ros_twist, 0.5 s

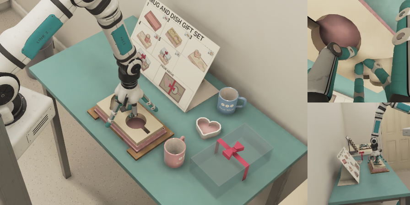R 470 -188 55, -3 2 -100, 62 78 0, 18, tips 0 -18 146, 98 -32 141, 9 15 145, -9 14 144, -98 -32 141. Base. Camera -552 -773 1402, 61 29 -74, 44 -90 1

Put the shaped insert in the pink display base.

twist: {linear: {x: 0.002, y: 0.001, z: -0.032}, angular: {x: -0.03, y: 0.00, z: -0.01}}
gripper: {position: 0.004}
thumb: {thumb_x: 0.000, thumb_y: 0.000, thumb_z: 0.000}
index: {index_x: 0.000, index_y: 0.000, index_z: 0.000}
middle: {middle_x: 0.000, middle_y: 0.000, middle_z: 0.000}
ring: {ring_x: 0.000, ring_y: 0.000, ring_z: 0.000}
little: {little_x: 0.000, little_y: 0.000, little_z: 0.000}
cmd_vel: {linear: {x: 0.000, y: 0.000}, angular: {z: 0.000}}
